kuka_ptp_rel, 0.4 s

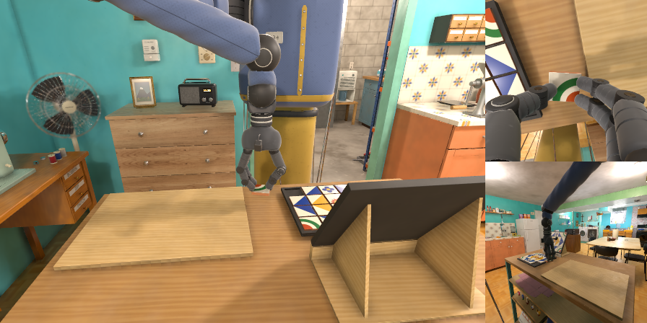R joints 98 25 -119 127 -65 -10 -78, 537 -62 934, 1 0 -100, -7 -100 -1, 28, tips 0 -26 176, 15 25 178, -15 25 178. Torso joints 819. Camera 1231 1 1296, -91 -15 -39, -16 99 -2

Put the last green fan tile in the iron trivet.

PTP_REL {A1 -2.47, A2 -9.87, A3 1.06, A4 0.46, A5 -0.94, A6 -2.05, A7 -2.65}
GRIP(13.5)
SET_torso({t1 6.4})
